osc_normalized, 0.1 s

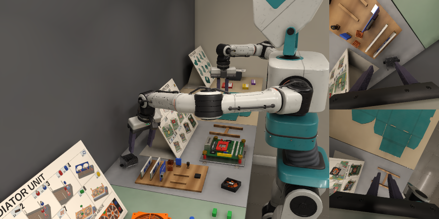R 370 -310 168, 0 0 -100, -97 -23 0, 26. L 640 204 98, 28 -23 -93, 62 79 -1, 80. Base. Camera 145 1303 722, 30 -88 -36, -95 -31 -3

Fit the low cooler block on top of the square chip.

[0.000, 0.000, 0.000, 0.000, 0.000, 0.000, 0.59, 0.088, 0.002, -0.029, -0.009, -0.028, -0.006, -0.24, 0.000, 0.000, 0.000]
